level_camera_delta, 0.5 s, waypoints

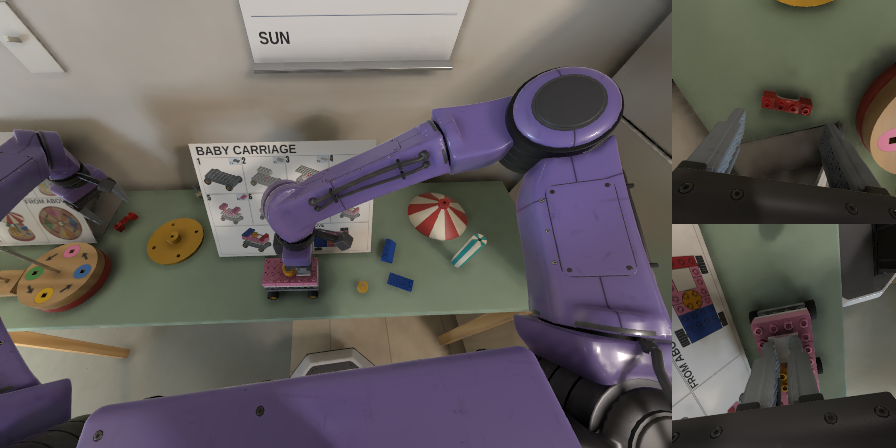R -71 507 229, 0 100 0, 2 0 -100, 13. L -629 539 412, -11 99 5, -42 0 -91, 76. Base. Camera 616, 0 83 55, 100 0 0

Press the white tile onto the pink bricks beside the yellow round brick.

R500515500500500500500 B500500500
